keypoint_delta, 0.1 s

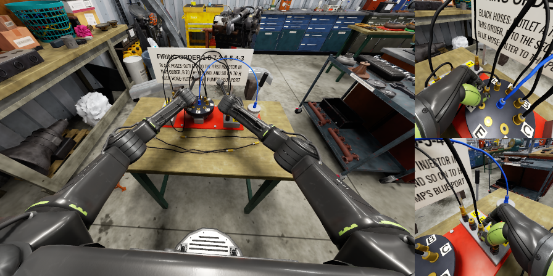R 117 466 630, -26 76 59, 89 -4 45, 0, tips 16 37 123, 16 59 126, 6 45 62, -10 43 55, -22 42 51. L -94 463 667, 37 76 54, 83 -1 -55, 0, tips 15 -37 125, 16 -59 126, 7 -45 62, -10 -43 56, -22 -42 51. Base. Head 3 49. Camera 572, 0 76 65, 100 0 0

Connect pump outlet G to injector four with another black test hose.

R501508500497503497505503500t502532484i507463480m500500500r500500500l500500500 L500509501502502495495502499t505462480i508537479m500500500r500500500l500500500 B500500500 E499500
